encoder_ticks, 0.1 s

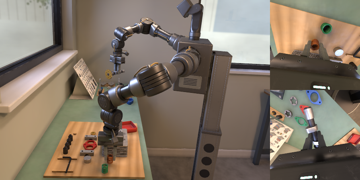R joints 114 21 -118 91 -71 22 -87, 571 -202 1126, 0 0 -100, -90 43 0, 18. L joints 91 77 -123 105 -59 -7 41, 364 543 911, 0 0 -100, 96 28 0, 27. Torso joints 849. Base. Camera 80 1431 1533, 20 -93 -30, -97 -22 6
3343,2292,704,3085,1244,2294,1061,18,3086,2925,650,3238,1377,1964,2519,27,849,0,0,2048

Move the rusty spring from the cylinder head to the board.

3345,2294,706,3088,1244,2294,1063,8,3067,2918,647,3228,1401,1959,2515,15,849,0,0,2048
